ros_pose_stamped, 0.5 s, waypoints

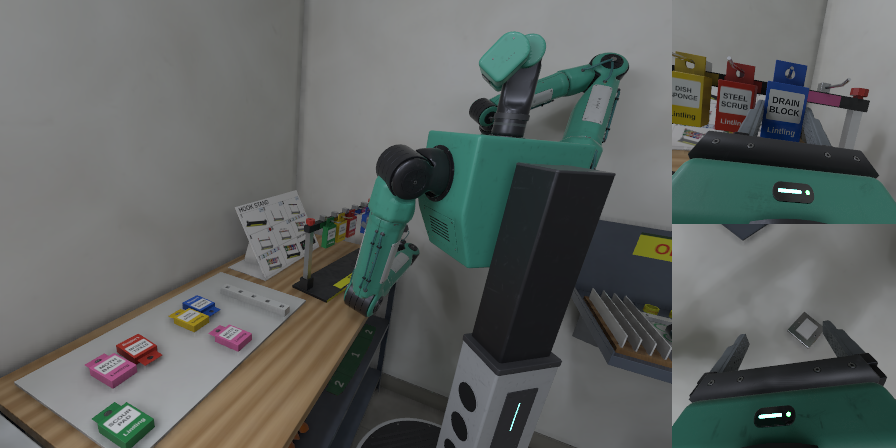R 362 -287 551, 25 -78 -58, 25 63 -74, 110. L 556 124 212, 69 61 40, 66 -75 0, 55. Base. Camera -608 605 608, 91 -27 -31, -25 -96 9
right_pose: {position: {x: 0.3616, y: -0.2868, z: 0.5512}, orientation: {x: 0.060, y: 0.886, z: -0.427, w: 0.172}}
right_gripper: {position: 0.1100}
left_pose: {position: {x: 0.5564, y: 0.1245, z: 0.2115}, orientation: {x: -0.513, y: -0.196, z: -0.781, w: 0.296}}
left_gripper: {position: 0.0550}
base: {forward: 0.0000, left: 0.0000, turn_left: 0.000}

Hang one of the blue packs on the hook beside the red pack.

right_pose: {position: {x: 0.3618, y: -0.2867, z: 0.5511}, orientation: {x: 0.061, y: 0.885, z: -0.428, w: 0.172}}
left_pose: {position: {x: 0.5791, y: 0.1447, z: 0.2069}, orientation: {x: -0.514, y: -0.196, z: -0.781, w: 0.296}}
left_gripper: {position: 0.0530}
